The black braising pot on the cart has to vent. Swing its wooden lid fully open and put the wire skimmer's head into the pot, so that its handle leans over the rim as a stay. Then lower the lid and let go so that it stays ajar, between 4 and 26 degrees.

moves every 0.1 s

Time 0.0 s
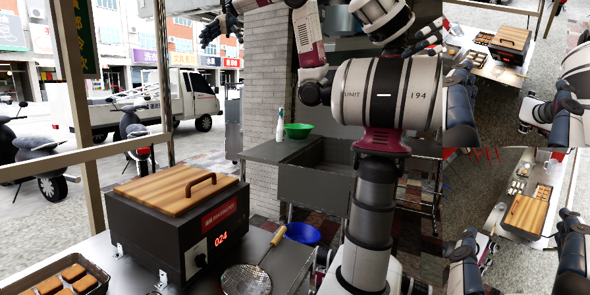C514 R502463512481566428403496523126t500425645i523574647m500574647r477574647e571427499 L617483413422557526536508593126t500576645i523426647m500426647r477426647e731477368

hold
Ri500503499r500503499
Ri500511495r500511495
Ri500517491r500517491
R500500500i500521487r500521487
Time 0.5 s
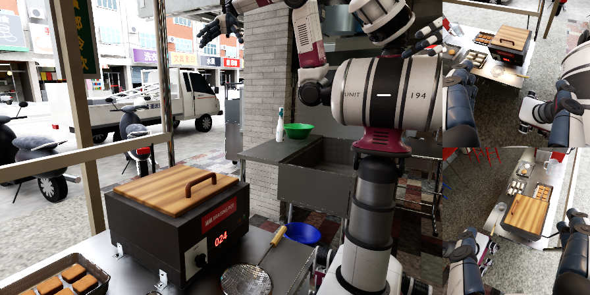C514 R502463512481566428403496523126t500425645i523586641m500574647r477586641e571427499 L617483413422557526536508593126t500576645i523426647m500426647r477426647e731477368

Ri500517489r500517489
Ri500511492r500511492
Ri500507494r500507494
hold
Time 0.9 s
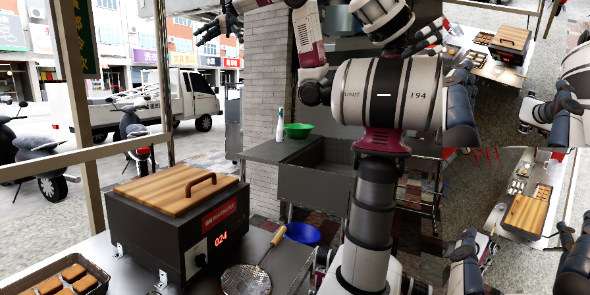C514 R502463512481566428403496523126t500424645i523600631m500574647r477600631e571427499 L617483413422557526536508593126t500576645i523426647m500426647r477426647e731477368

Rt500501500m500499500
R499503495t500509500m500491500
R497507488t500512500m500488500
R496510483t500511500m500489500
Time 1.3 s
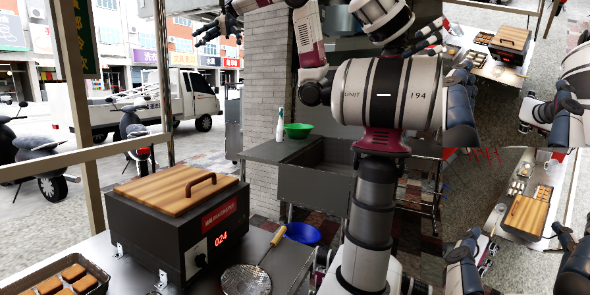C514 R501465509481566428403496523112t500433646i523602629m500563647r477602629e571427498 L617483413422557526536508593126t500576645i523426647m500426647r477426647e731477368

R495510481t500509499m500490499
R496507486t500507499m500489499
R498504494t500506500m500489500
Rt500507500m500488500
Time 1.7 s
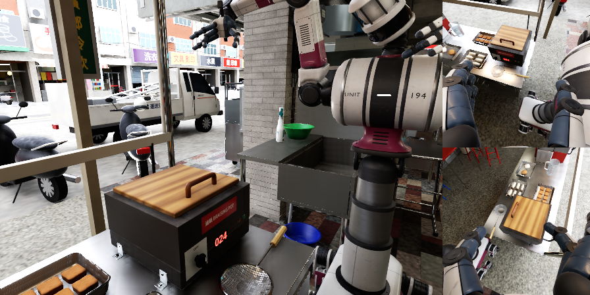C514 R499467504481566428403496523092t500441645i523602629m500551647r477602629e571428494 L617483413422557526536508593126t500576645i523426647m500426647r477426647e731477368

Rt500507500m500489500
Rt500508500m500495500
Rt500509500m500496500
Rt500509500
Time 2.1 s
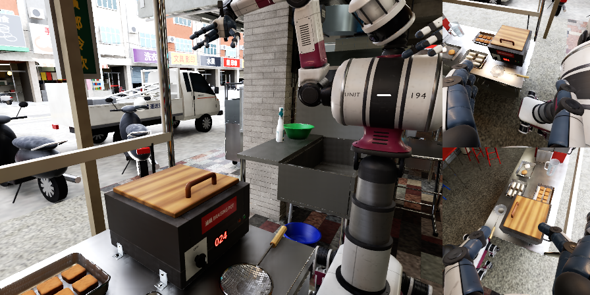C514 R500467504481566428403496523075t500450645i523602629m500543647r477602629e571428494 L617483413422557526536508593126t500576645i523426647m500426647r477426647e731477368

R499500500t500509500
R496503498t500502500i500499501m500491500r500499501
R491509495501499500500t500497500i500501500m500499500r500501500
R485515491502498500500t500502500
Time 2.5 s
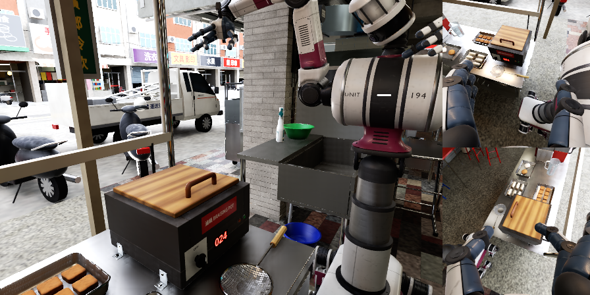C514 R497470503481567428402496522068t500453645i523603629m500538647r477603629e570428494 L617483413422557526536508593126t500576645i523426647m500426647r477426647e731477368

R480521487502498501500e489503500
R476527483502498501500e489503501
R473532479502498501500t500504499i500499501m500493499r500499501e485504501
R470538473503497502500t500502500m500501500e482506500
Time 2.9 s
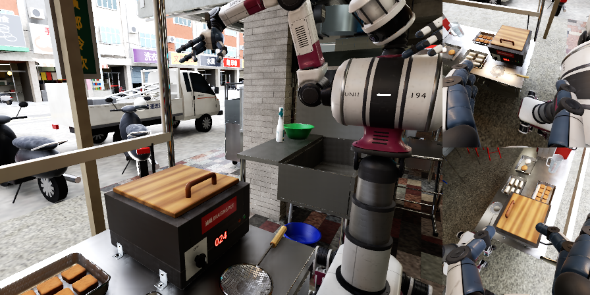C514 R488480496483569430402495518065t500456645i523603629m500539646r477603629e564430494 L617483413422556526536508593126t500576645i523426647m500426647r477426647e731477368

R469544468503497502500e480507501
R470548463502497502500e479509501
R472552458502496503500e477510501
R474555453502496504500e476511501
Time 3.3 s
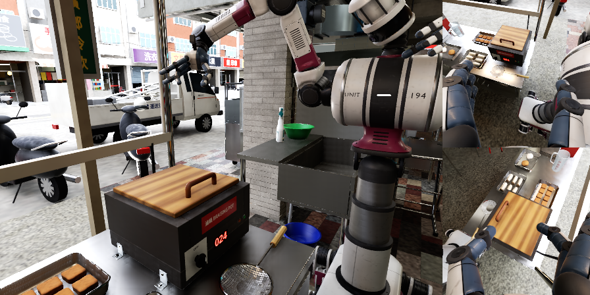C514 R474503478486571431401491511066t500457645i523602629m500541647r477602629e554434495 L617483413422557526536508593126t500576645i523426647m500426647r477426647e731477368

R478556447501497504500e475513501
R484556443500498504500e475514502
R490555439500498504500e475515503
R497551436500498504500e475516504
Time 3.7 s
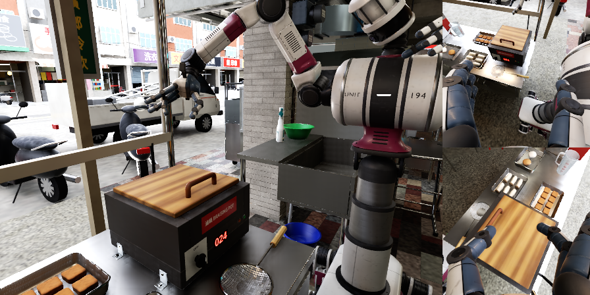C514 R467527454485571431401486507066t500457645i523602629m500541647r477602629e543440495 L617483413422557526536508593126t500576645i523426647m500426647r477426647e731477368

R503546435499499504500e475518505
R508540434498500504500e476519506
R513532435497500504500e476519507
R518523437497501504500e477520508
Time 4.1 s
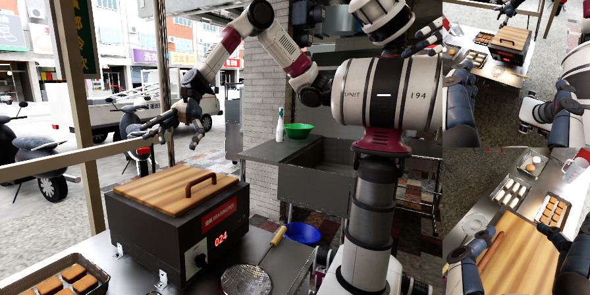C514 R470543426482568429402481506066t500457645i523602629m500541647r477602629e532448497 L617483413422557526536508593126t500576645i523426647m500426647r477426647e731477368

R521514441497502504500e479520509
R522505446497504503500e480521511
R516499458498508501500e480521515
R504498481500516498500e481521521
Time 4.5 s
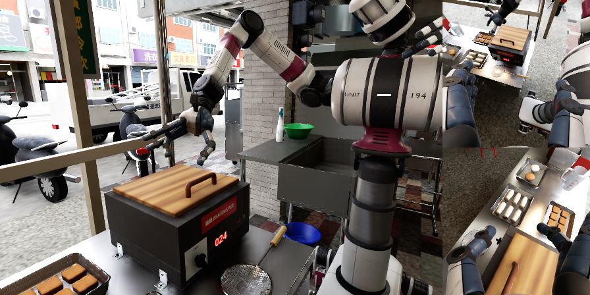C514 R477545406473566429404479516066t500457645i523602630m500541647r477602630e524456501 L617483413422557526536508593126t500576645i523426647m500426647r477426647e731477368

R492502506502523494500e483521526
R490508524505526490500e485521529
R493509530508524488500e488520527
R499506527510519489500e490519522
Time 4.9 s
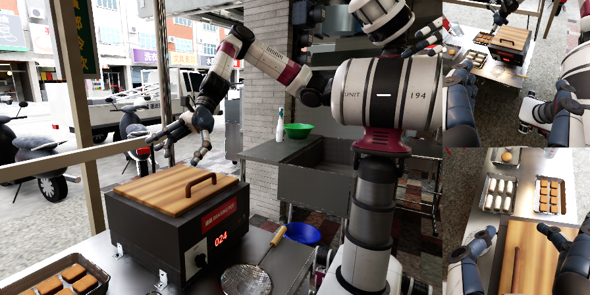C514 R474548416462576447413489548066t500457645i523602630m500541647r477602630e518465512 L617483413422557526536508593126t500576645i523426647m500426647r477426647e731477368

R503501522510513492500e492517517
R504496519510509494500e493515515
R505493518510507494500e494514513
R506492518509505494500e495513511
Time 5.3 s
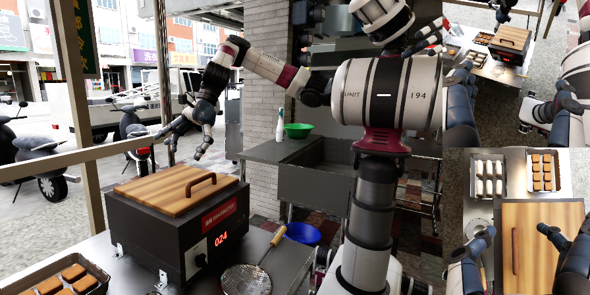C514 R476546424464586463419490557066t500457645i523602630m500541647r477602630e515472519 L617483413422557526536508593126t500576645i523426647m500426647r477426647e731477368

R506492518508504494500e496512511
R506492516507503495500e497510509
R506494514506502495500e498508507
R505495512505501496500e498507506
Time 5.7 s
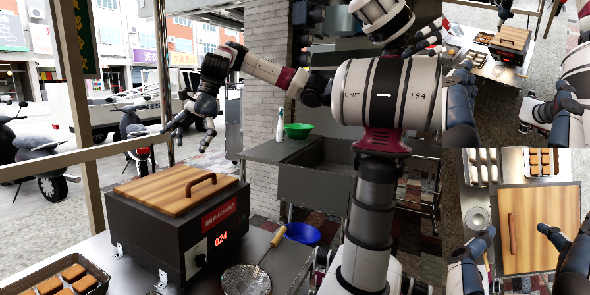C514 R479543431469591473420491560066t500457645i523602630m500541647r477602630e514476523 L617483413422557526536508593126t500576645i523426647m500426647r477426647e731477368

R504496509504501497500e498506504
R503497506503500498500
R502498503
hold
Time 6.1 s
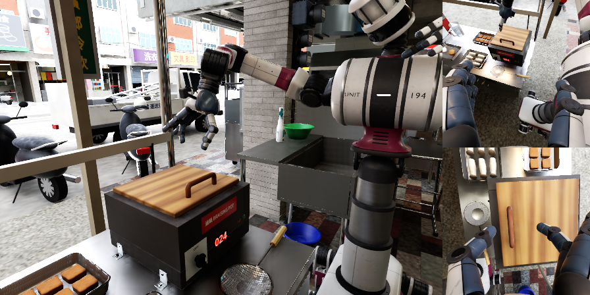C514 R480542433472593476420491560066t500457645i523602630m500541647r477602630e513478525 L617483413422557526536508593126t500576645i523426647m500426647r477426647e731477368

hold
R502510501499500502500t500502500m500497500
R504520502497499506500t500505500m500495500
R507529503496499510500
